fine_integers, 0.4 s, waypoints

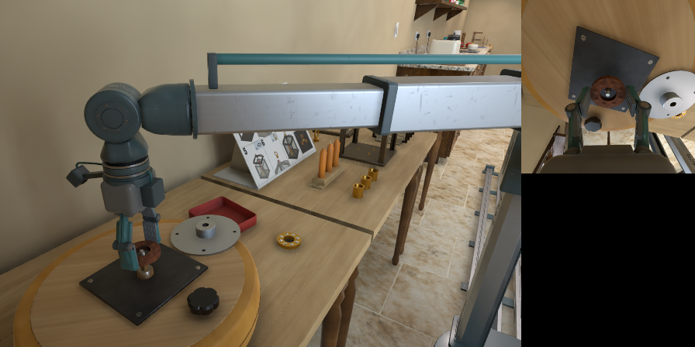R 737 -681 929, 0 0 -100, -94 -35 0, 57. Base. Camera 1007 -271 1270, -76 -50 -41, -55 83 0
73696,-68100,92907,-25759,17940,28,5665,0,0,0

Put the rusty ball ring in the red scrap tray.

66937,-70211,96500,-22083,22313,17,4538,-19,0,0
